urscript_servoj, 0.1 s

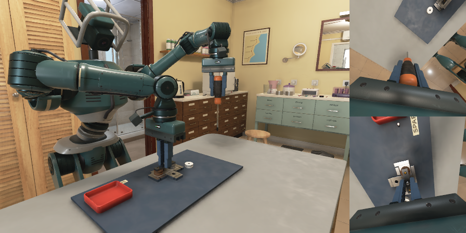R joints 99 17 -102 80 -80 82 -30, 512 -53 42, 0 0 -100, -100 -1 0, 14. L joints 136 32 -130 81 -52 86 149, 507 221 218, 2 0 -100, -91 -41 -2, 29. Torso joints 330. Base. Camera 905 -434 279, -67 72 -19, 73 68 0
servoj([1.7204, 0.3040, -1.7797, 1.3876, -1.3979, 1.4386, -0.5211]) # right
rq_move(223) # right
servoj([2.3714, 0.5563, -2.2621, 1.4219, -0.9032, 1.4972, 2.5976]) # left
rq_move(188) # left
set_torso([0.330])
set_base([0.000, 0.000, 0.0000])

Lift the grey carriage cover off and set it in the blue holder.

servoj([1.7234, 0.3041, -1.7778, 1.3877, -1.3957, 1.4420, -0.5213]) # right
rq_move(254) # right
rq_move(255) # left
set_base([0.000, 0.000, -0.0002])
